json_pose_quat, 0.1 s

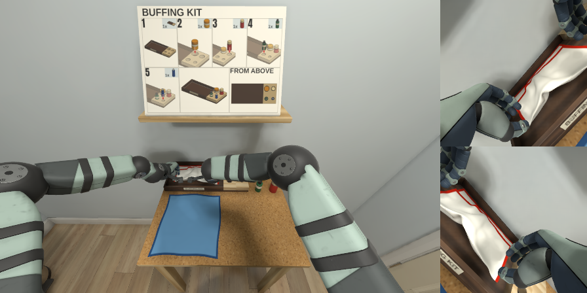R 606 43 85, 15 3 -99, 99 -2 15, 19, tips 12 23 104, 18 55 105, 3 55 105, -11 56 102. L 607 211 83, 14 -5 -99, -99 2 -14, 19, tips 13 -24 104, 18 -55 105, 4 -55 105, -10 -56 102. Base. Head 0 38. Camera 143 2 631, 78 0 -62, 0 -100 0
{"right": {"position": [0.606, 0.043, 0.085], "rotation": [0.041, 0.710, 0.700, 0.064], "gripper": 0.019, "thumb": [0.012, 0.023, 0.104], "index": [0.018, 0.055, 0.105], "middle": [0.003, 0.055, 0.105], "ring": [-0.011, 0.056, 0.102]}, "left": {"position": [0.607, 0.211, 0.083], "rotation": [0.035, -0.696, 0.714, -0.066], "gripper": 0.019, "thumb": [0.013, -0.024, 0.104], "index": [0.018, -0.055, 0.105], "middle": [0.004, -0.055, 0.105], "ring": [-0.010, -0.056, 0.102]}, "base": [0.000, 0.000, 0.000], "head": [0.002, 0.664]}

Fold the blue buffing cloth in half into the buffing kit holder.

{"right": {"position": [0.557, 0.041, 0.090], "rotation": [0.026, 0.714, 0.699, 0.036], "middle": [0.003, 0.056, 0.105]}, "left": {"position": [0.559, 0.212, 0.088], "rotation": [0.018, -0.694, 0.719, -0.039], "thumb": [0.013, -0.023, 0.104], "middle": [0.004, -0.056, 0.105]}, "head": [-0.001, 0.666]}
